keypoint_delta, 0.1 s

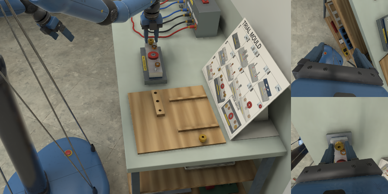R 27 880 1308, 0 100 0, 98 0 18, 36. L -378 844 1274, 42 87 26, 83 -24 -51, 94. Base. Camera 968, 0 69 72, 100 0 0

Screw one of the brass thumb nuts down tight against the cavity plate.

R499500500512501475489501525 L500500500 B500500500
